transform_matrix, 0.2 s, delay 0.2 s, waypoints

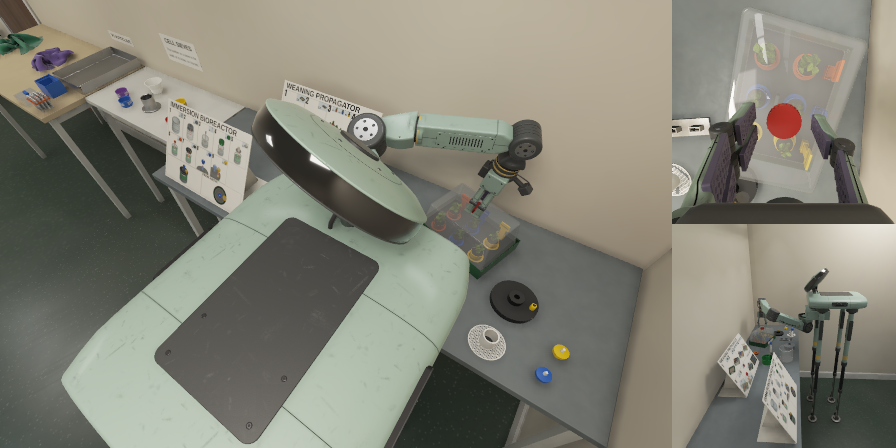R 648 -112 971, 2 17 -99, 100 -7 0, 58. Base. Camera -123 -196 1736, 49 39 -78, 57 -82 -5
matrix: 0.071 0.997 0.016 0.648 0.983 -0.073 0.170 -0.112 0.170 0.004 -0.985 0.971; gripper: 0.058
base: 0.000 0.000 0.000

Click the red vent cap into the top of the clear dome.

matrix: 0.071 0.997 0.015 0.605 0.982 -0.072 0.176 -0.100 0.177 0.002 -0.984 1.038; gripper: 0.110
